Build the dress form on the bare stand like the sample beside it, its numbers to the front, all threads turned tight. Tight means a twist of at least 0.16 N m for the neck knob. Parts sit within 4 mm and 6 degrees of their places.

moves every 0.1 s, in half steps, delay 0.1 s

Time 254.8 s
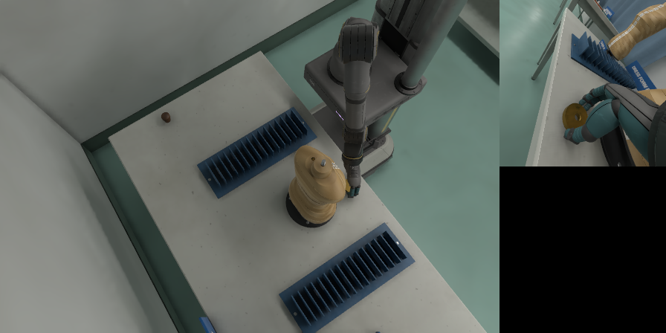C569 R569821354500600500500500400048t513509605i518570606m504568605e556700404

Rt500499500i500496500m500499500
Ri500495500
Ri500495500
Ri500499500m500499500
Rt500506499i500497499m500498499
Rt501512499i499494499m500496499
Rt501516499i499491499m500495499
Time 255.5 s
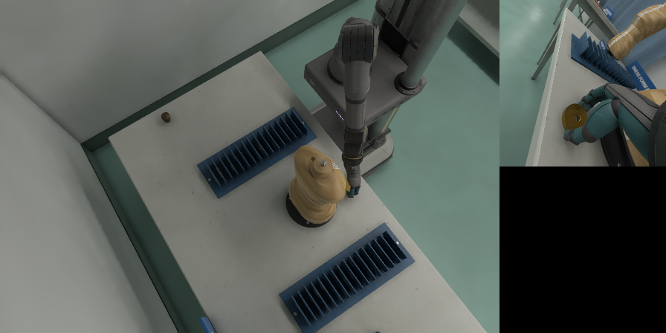C569 R569821354500600500500500400045t513508604i518565606m504566605e556700404

R498496500t501514499
R498488500t501515498i500490498m500494499
R500474500i500489498
R500454500
R500446502
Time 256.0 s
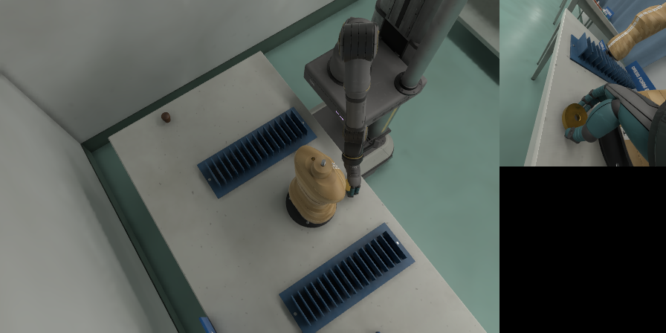C569 R569819353500600500500500400042t513510604i518565605m503565605e556699405

R498460502
hold
hold
hold
R498466502
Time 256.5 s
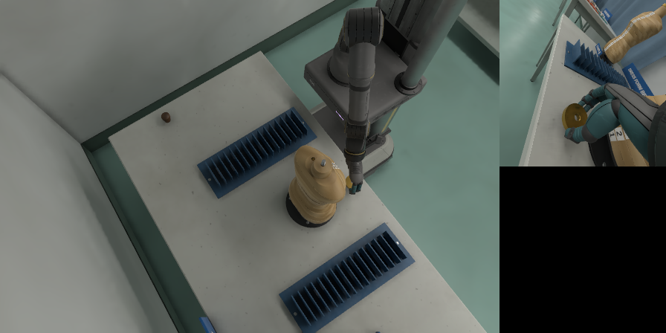C569 R569812353500600500500500400042t513510604i518565605m503565605e558694411

R500432502
R500398502
R502384500
R500376500
R500374502
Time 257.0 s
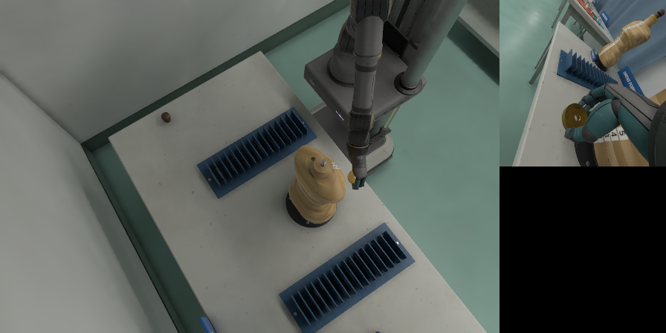C569 R569797353500600500500500400042t513510604i518565605m503565605e563686425

R502374502
R504374503
R502374502
R500374502e541504564
R496374499
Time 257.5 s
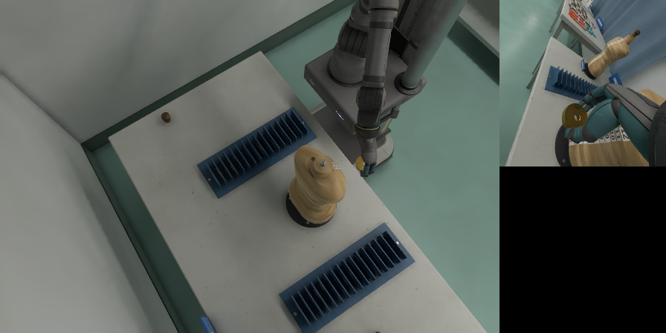C569 R570768354500600500500500400042t513510604i518565605m503565605e573682448

R492376497
R481378493500504500500
R467380489500508500500
R452386481500514498500
R441392475500516500500
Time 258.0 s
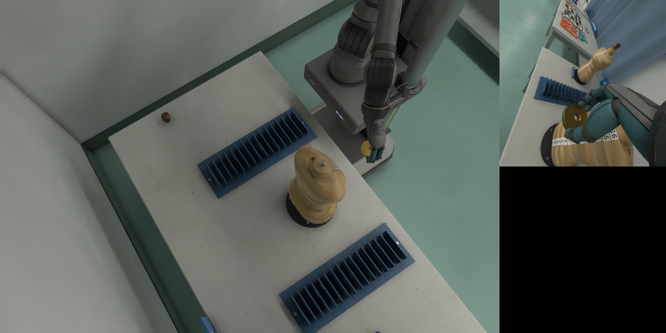C569 R567740353500600500498500400042t513510604i518565605m503565605e579683456

R429402472500520500500
R421410471500522500500
R416424468500522500500
R412438463500520500500
R415464462500518500500
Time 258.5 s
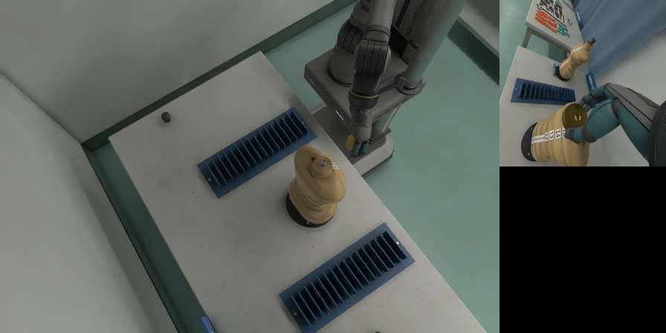C569 R552717347500600500483500401042t513510604i518565605m503565605e574682447

R418486464500518500500t500515498
R426502467498514500500
R435508471498512500500
R458508480
hold
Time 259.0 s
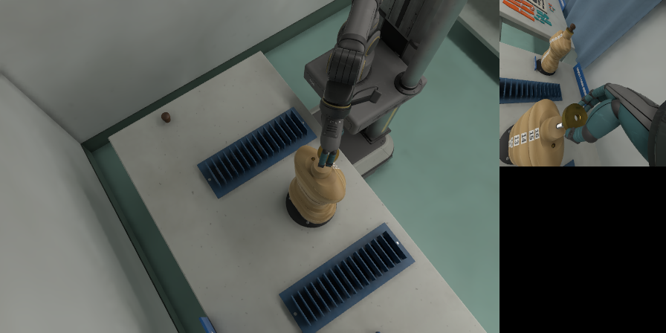C569 R534714338501600500471501404042t512510604i518565605m503565605e564683437

hold
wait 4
R498498502
hold
hold
R507526509
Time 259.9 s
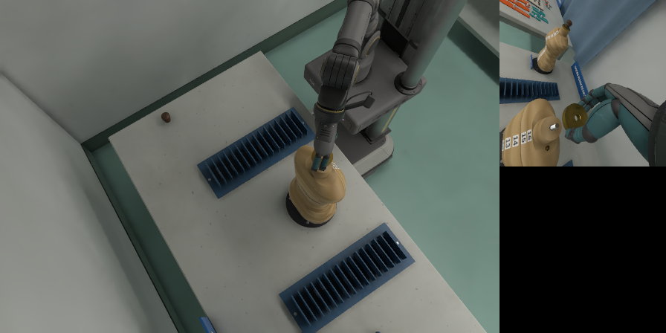C569 R532715337500600500470500405042t512510604i518565605m503565605e563683435

R516552514
R514554514
R507536507
R500520502
R498516502
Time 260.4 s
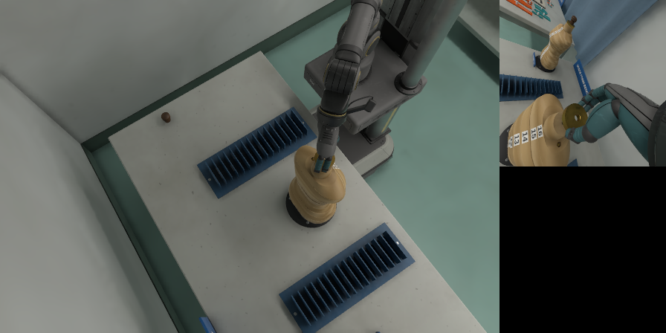C569 R534723339500600500469500405042t512510604i518565605m503565605e565682438

R498512502
R498510502
hold
hold
hold
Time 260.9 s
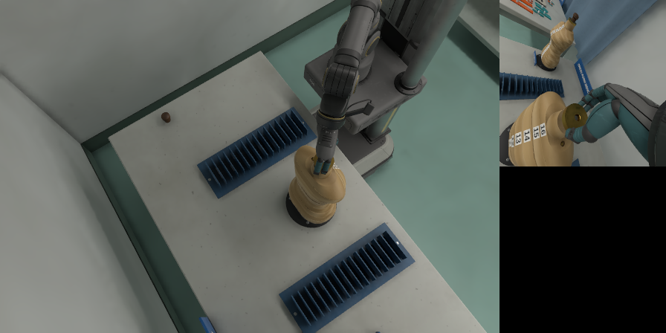C569 R534726339500600500469500405042t512510604i518565605m503565605e566682438

R500514502
R500526500
R500526500
R498516500
hold
